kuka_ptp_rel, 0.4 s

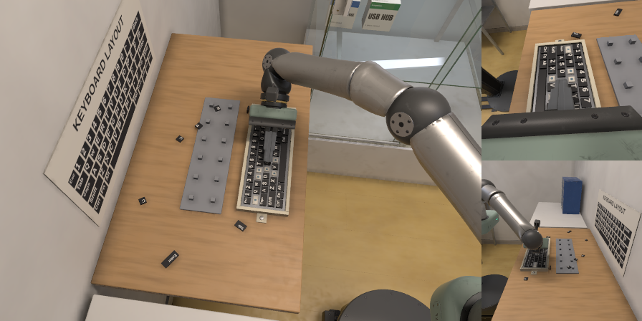R joints 54 73 16 47 22 102 42, 511 -341 885, 0 83 -56, 100 1 1, 0. Torso joints 520. Base. Camera 514 108 1652, 7 -49 -87, -99 -13 -1

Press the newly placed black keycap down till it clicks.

PTP_REL {A1 -0.25, A2 2.17, A3 -0.26, A4 -2.02, A5 -0.21, A6 0.08, A7 -0.36}
